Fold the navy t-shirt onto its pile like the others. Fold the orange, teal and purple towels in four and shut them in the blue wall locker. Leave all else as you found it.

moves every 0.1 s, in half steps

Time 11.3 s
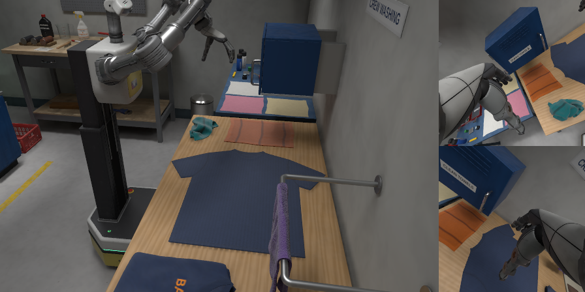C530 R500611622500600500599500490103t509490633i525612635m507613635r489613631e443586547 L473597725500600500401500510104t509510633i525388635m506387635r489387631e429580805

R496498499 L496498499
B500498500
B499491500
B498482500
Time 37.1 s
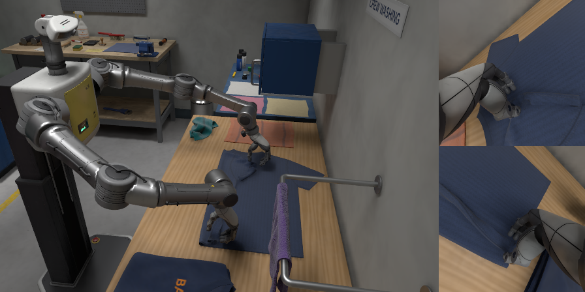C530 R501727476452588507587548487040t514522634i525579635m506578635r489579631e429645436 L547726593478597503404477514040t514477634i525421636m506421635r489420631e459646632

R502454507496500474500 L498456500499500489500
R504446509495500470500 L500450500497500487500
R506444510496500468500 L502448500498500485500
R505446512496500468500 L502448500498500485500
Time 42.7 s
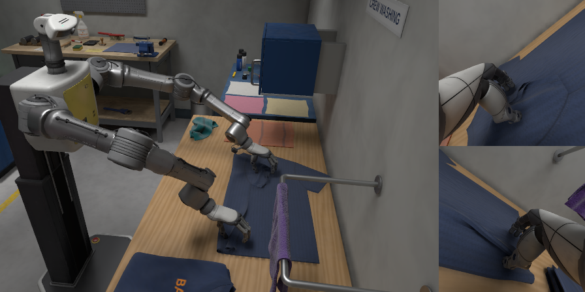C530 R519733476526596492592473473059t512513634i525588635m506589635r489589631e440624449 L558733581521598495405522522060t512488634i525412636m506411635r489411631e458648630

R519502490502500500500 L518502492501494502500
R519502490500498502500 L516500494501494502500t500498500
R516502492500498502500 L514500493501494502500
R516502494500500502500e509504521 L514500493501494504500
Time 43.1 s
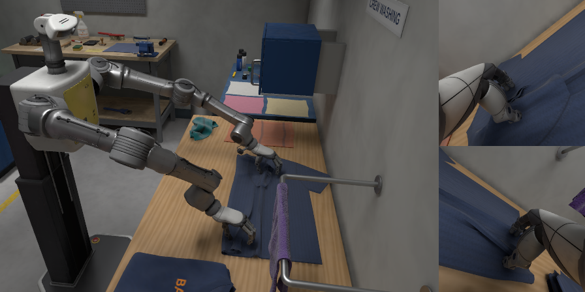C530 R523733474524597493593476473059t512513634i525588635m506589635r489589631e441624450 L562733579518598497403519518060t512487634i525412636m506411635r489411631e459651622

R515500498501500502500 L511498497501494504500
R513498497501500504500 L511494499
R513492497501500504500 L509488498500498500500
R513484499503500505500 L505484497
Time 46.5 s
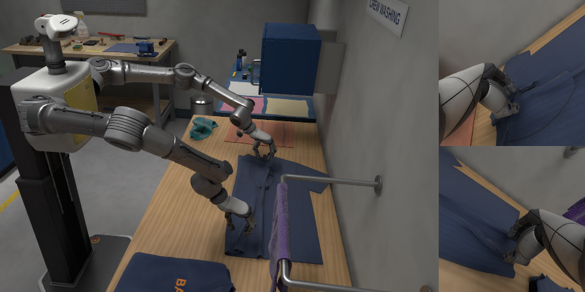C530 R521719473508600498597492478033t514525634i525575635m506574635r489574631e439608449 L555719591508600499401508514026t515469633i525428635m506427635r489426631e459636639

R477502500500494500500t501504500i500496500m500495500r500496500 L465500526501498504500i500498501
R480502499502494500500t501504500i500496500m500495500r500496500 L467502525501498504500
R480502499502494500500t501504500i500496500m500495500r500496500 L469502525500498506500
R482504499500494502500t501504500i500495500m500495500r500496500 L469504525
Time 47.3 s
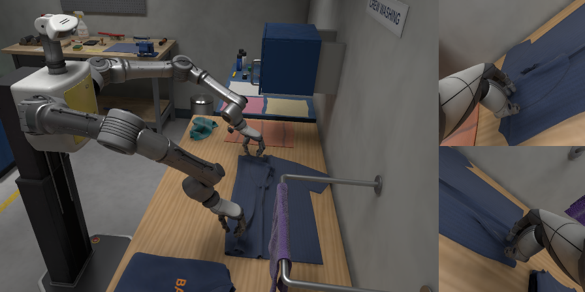C530 R515721473507600499599493487012t516534634i525564635m506561635r489565631e436608445 L543721601502600500401502511029t515472634i525426636m506427635r489426631e455631651

R494506500500494500500t501504500i500495500m500495500r500496500 L478506515501500504500
R496508501t501504500i500495500m500495500r500495500 L478508513
R496514499500498500500t501504500i500495500r500495500 L479514511500498502500
R496520499t501504500i500496500r500495500 L481520510
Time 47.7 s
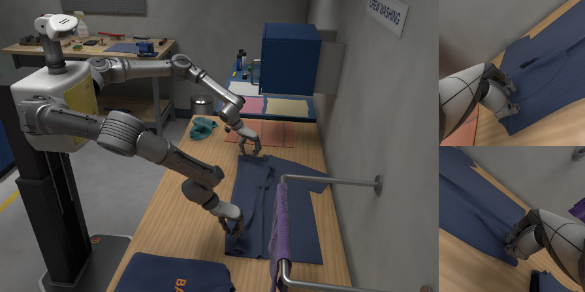C530 R514724473507600499599493490001t517539634i525557636m506556636r489559631e436610444 L539724604500600500401500511029t515472634i525426636m506427635r489426631e453631654

R496530499t501504501 L481530510
R496538501t501504501 L483536510
R498538501t501505500e514534518 L486538507
R498532501t501508497i499495498m500498499e512528517 L489532503
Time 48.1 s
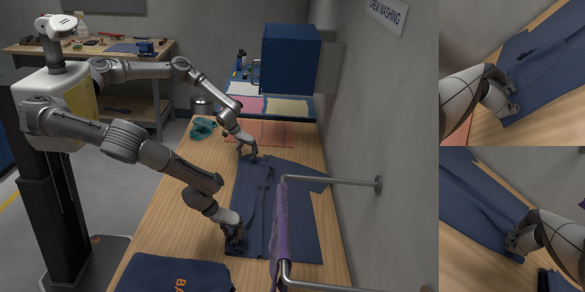C530 R514731473507600500599493490000t517543635i525556636m506555635r489556631e438616446 L536731606500600500401500511029t515472634i525426636m506427635r489426631e452635655

R498522501t502520492i497486495m500492497r500496500e508526510 L491524504
R496514499t504530485i495480491m499489495 L494512500
Rt504531484i495479491m499489495 L494504499
Rt504531484 Lt500501500
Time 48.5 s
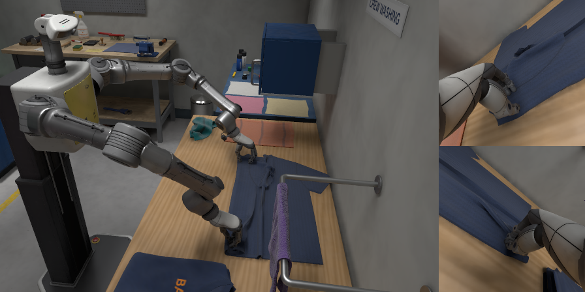C530 R514735473507600500599493490000t518548633i526554636m505549633r489552631e438619446 L536735606500600500401500511029t515472634i525426636m506427635r489426631e452637655

Rt503529484i494479490
Rt503529484 Lm500499500
Rt503529485
Rt503528485 Li500500499
R494500500t503528485 L494500500
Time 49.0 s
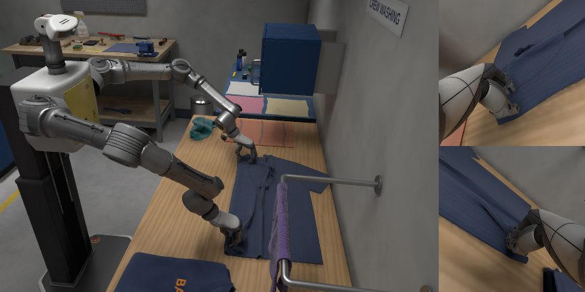C530 R514735473507600500599493490000t518549633i525555636m505546632r489552631e438619446 L535735606500600500401500511030t515472634i525426635m506426635r489426631e452637655

R489502501t503528485 L489500503
R480502505t503528485 L480500505
R468502511t503528485 L468500511t500502500
R457502514t503528485 L457500514
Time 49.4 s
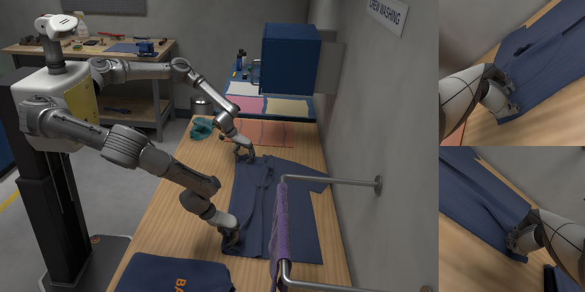C530 R511735474507600500599493490000t518549633i525555636m505546632r489552631e437619444 L532735608500600500401500511030t515472634i525426635m506426635r489426631e451636657

R449502516500500502500t503528485 L449500516
R447502515t503528485 L446500517t500501500i500499500r500501500
R445502515501500502500t503528485 L444500517t500495499i500501500m500501500r500504500
R445502515501500504500t503528485 L445500515t501491498i500503499m500503499
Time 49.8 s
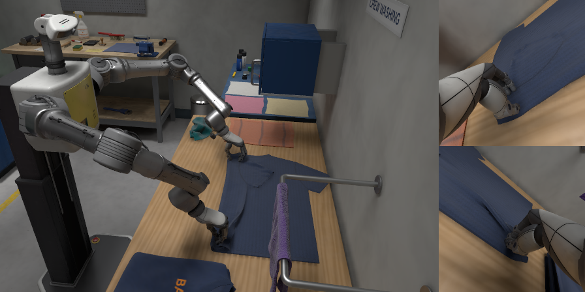C530 R500735477507600500599493490000t518549633i525555636m505546632r489552631e433619439 L522735611500600500401501511029t515471634i525425635m506426635r489427631e447633665

R445502515t503528485 L445500515t500491498i500504499
R445502515t503528485 L446500517t500495499r500502500
R445502515500500502500t503528485 L445500515t499499500i500501500m500501500
R445502515t503528485e495498495 L445498513t499503501i500500501
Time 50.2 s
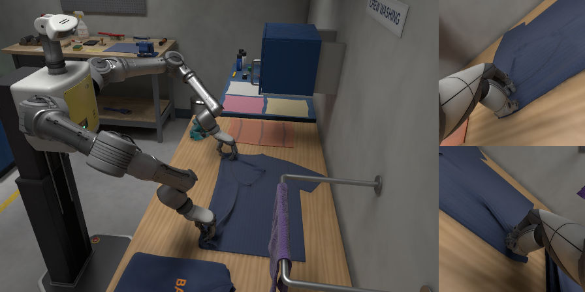C530 R490735480505600500599495490000t518549633i525555636m505546632r489552631e431620435 L510735615500600500401500511018t517462632i525429634m506428634r489430631e441632672

R445502513501500504500t503528485e499502498 L447498514t499504502i500499501r500501500
R445502513t503528485e494504492 L447500515r500501500
R445502515t503528485e494506492 L445500513t499503501r500502500
R445502513499500504500t503528485 L445498513
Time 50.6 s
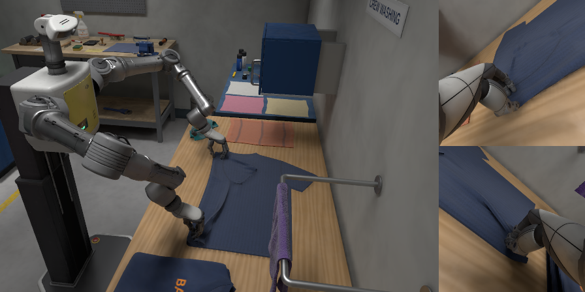C530 R479735484504600500599496490000t518549633i525555636m505546632r489552631e429620433 L499735618500600500401500511022t516466634i525427635m506428634r489432631e436631679

R446502511t503528485 L445500513m500501501
R444502511t503528485 L448500512r500501500
R444502511501500502500t503528485 L446500511t500501500
R444502511t503528485 L446500511
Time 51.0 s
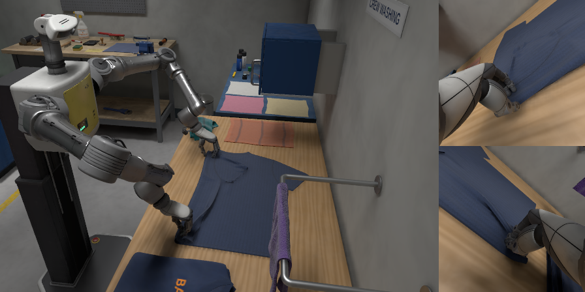C530 R468735486502600500599498489000t518549633i525555636m505546632r489552631e427621431 L488735620500600500401500511023t516468634i525427635m506429635r489433631e430631684

R444502511499500504500t503528485 L446500511
R448502512t503528485 L448498510
R452502509t503528485 L452500509
R461502507501500502500t503528485 L464500505
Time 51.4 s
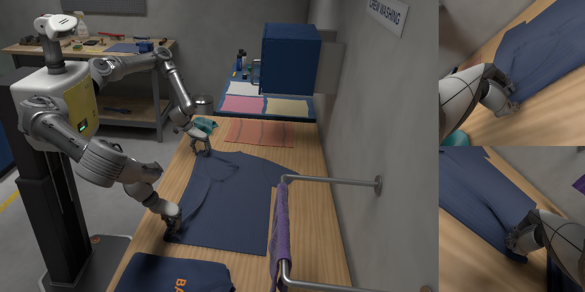C530 R457735488501600500599499489000t518549633i525555636m505546632r489552631e426623429 L477735623500600500401500511024t515468634i525427635m506429635r489433631e424630689

R472502503t503528485 L475500502e500492502
R485502500t503528485 L485500500e502496499
Rt503528485
R496502499t503528485
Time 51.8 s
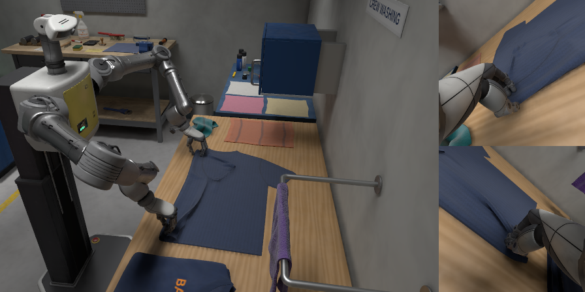C530 R454735489500600501599500489000t518549633i525555636m505546632r489552631e425624429 L474735623500600500401500511024t515468634i525427635m506429635r489433631e423630690

Rt503528485
Rt503528485
Rt503528485
R496502499499500498500t502522489i496483493m500501500r500504501 Lt500501500
R498502500500500494500t498499498i500503499m501519504r499517503
R497504512500498490500t494470502i502527501m500541506r499535502e479544478
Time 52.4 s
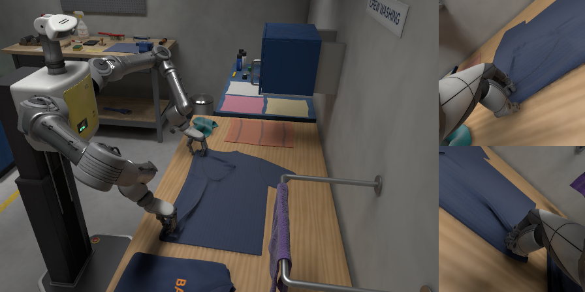C530 R454735489503600500599497490000t518547632i526557636m505555634r489562633e425625428 L474735623500600500401500511025t515469634i525427635m506429635r489433631e423630690

R500504510501498488500t494464502i500537501m501542505r500535499e426600442
R503500497499500489500t494462501i499533499m501527500e396618429
R504500484498502493500t497480499i497526495m501520497r501510498e408596448 L498498500
R503500488i497514496m501514497r500505499e443556473
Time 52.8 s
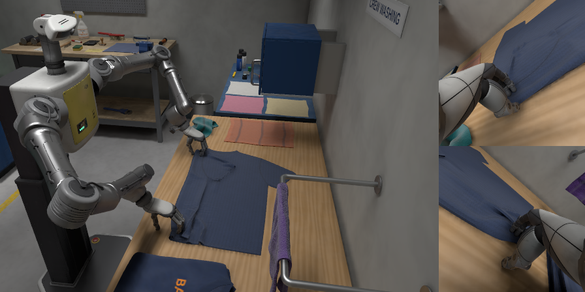C530 R455735489509600499599491490070t512508634i524597634m507594635r489592632e409645417 L474735623500600500401500511025t515469634i525427635m506429635r489433631e423629690

R503500495i500503500m500505499e476522490
R506500500i501495502m500498501r500501500e494508499
R506500501m500495501
R504500501
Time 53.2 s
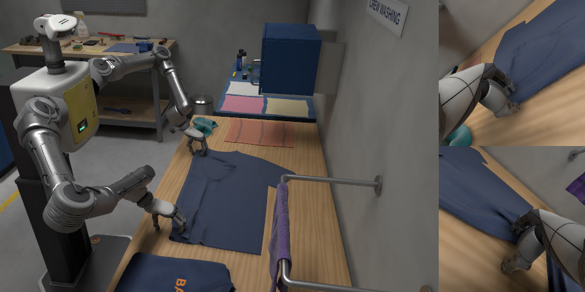C530 R456735489509600499599491490073t511505634i525595635m507594635r489594631e406647416 L474735623500600500401500511025t515469634i525428635m506429635r489433631e423629690

R506498500t500503500i500499500
R506498500t501504500i500499500 L498500500
R506498501
R506498501
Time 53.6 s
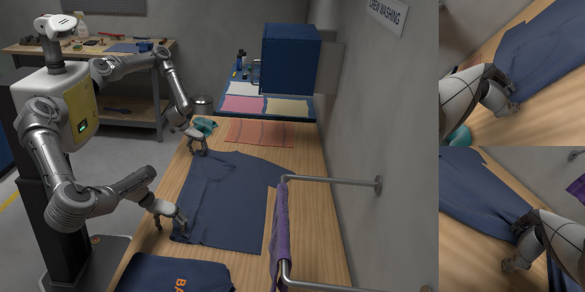C530 R457735489509600499599491490069t512508634i525593635m507594635r489594631e406647416 L474735623500600500401500511025t515469634i525428635m506429635r489433631e423629690

R504498501
R504498499
R504498499
R504498501
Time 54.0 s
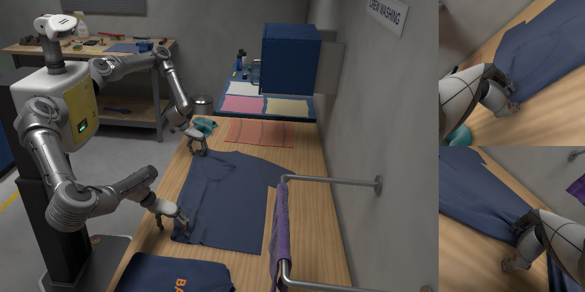C530 R459735489509600499599491490069t512508634i525593635m507594635r489594631e407647416 L474735623500600500401500511025t515469634i525428635m506429635r489433631e423629690

R504498501
R506498501500500502500
R504498499
R504498499
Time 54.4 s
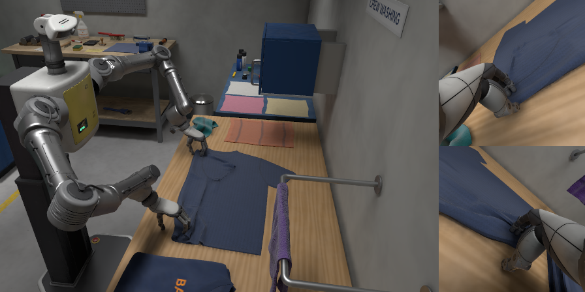C530 R460735489508600499599492490069t512508634i525593635m507594635r489594631e408647417 L474735623500600500401500511025t515469634i525428635m506429635r489433631e423629690

R504498499
R506498501
R506498501
R504498501
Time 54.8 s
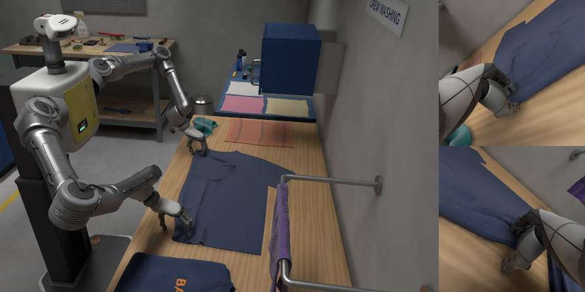C530 R462735489508600499599492490069t512508634i525593635m507594635r489594631e408647417 L474735623500600500401500511025t515469634i525428635m506429635r489433631e423629690

R504498501
R504498501
R504498499
R504500499
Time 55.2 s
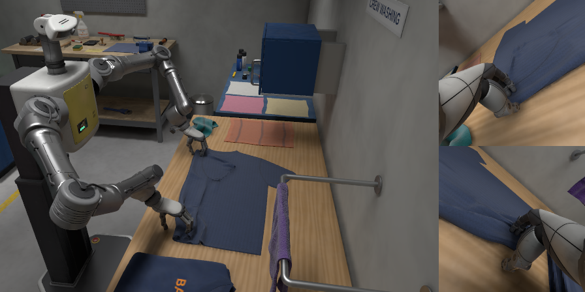C530 R463734490508600499599492490069t512508634i525593635m507594635r489594631e409646418 L474735623500600500401500511025t515469634i525428635m506429635r489433631e423629690

hold
R498498500502500500500
R498498500
R498498500500500500500
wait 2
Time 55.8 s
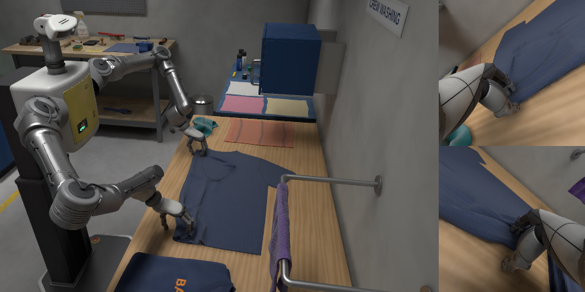C530 R463734490508600499599492490069t512508634i525593635m507594635r489594631e409646418 L474735623500600500401500511025t515469634i525428635m506429635r489433631e423629690

R498500501500500502500
R498500501501500504500
R498502500502500509500
R496502499500500515500
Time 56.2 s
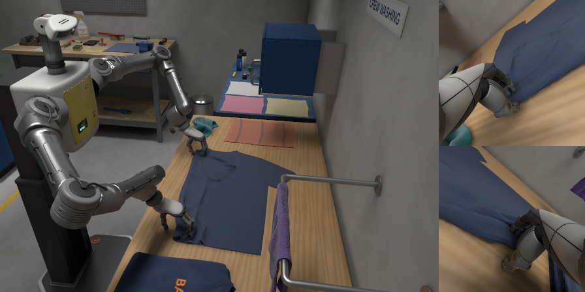C530 R463735490505600500599495490069t512508634i525593635m507594635r489594631e409646418 L474735623500600500401500511025t515469634i525428635m506429635r489433631e423629690

R496502501501500519500
R493502502503500519500
R487504501502500515500
R481506501501500511500
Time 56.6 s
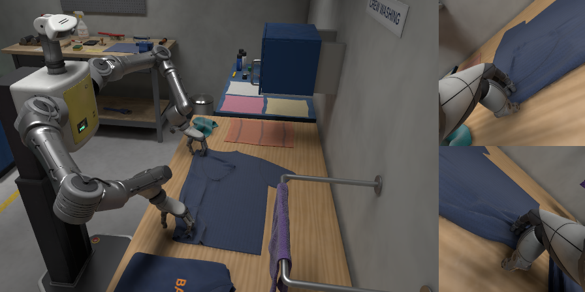C530 R462734490494600501599507490071t512508634i524596635m507595635r489594631e411642419 L474735623500600500401500511025t515469634i525428635m506429635r489433631e423629690

R477506500i501497501
R473506499i501496501m499498501
R469508500
R467506500i500495500
